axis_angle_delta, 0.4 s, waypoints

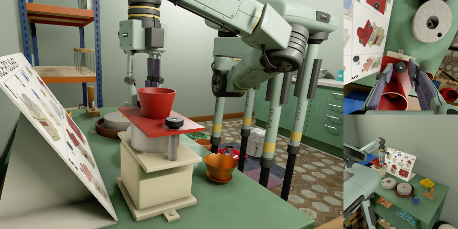R 712 162 1042, 0 0 -100, -100 -7 0, 38. Base. Camera 965 590 1135, -60 -76 -26, -79 61 5

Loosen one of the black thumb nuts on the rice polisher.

position: 0.1 0.0 0.0; rotation: 0.00 0.00 1.00 7.6; gripper: 2.0
base: 0.0 0.0 0.0
